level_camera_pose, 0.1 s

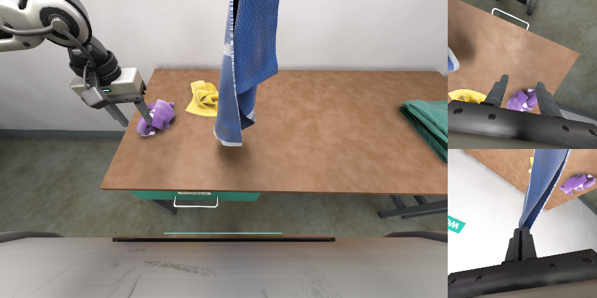R 42 -91 311, -11 69 71, -68 47 -56, 3. L -225 285 266, 0 100 0, -99 0 -13, 51. Base. Head 0 58. Camera 1338, 0 85 53, 100 0 0
R510477328489569571432547444003 L444571317500600500401500487051 B500500500 E500500

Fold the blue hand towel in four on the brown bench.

R510477328489569571432547444001
